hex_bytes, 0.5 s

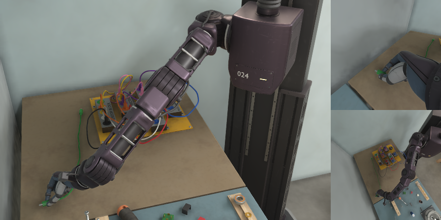R -318 801 790, -53 79 -31, -51 -1 86, 1, tips 15 30 104, 14 49 105, 5 38 53, -9 36 47, -18 35 43. Base. Camera 829, -1 55 84, 100 1 0

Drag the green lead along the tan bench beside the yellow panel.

78A94F7B268681B9F1FFF800800800800800800800800800800800800800800800800800800
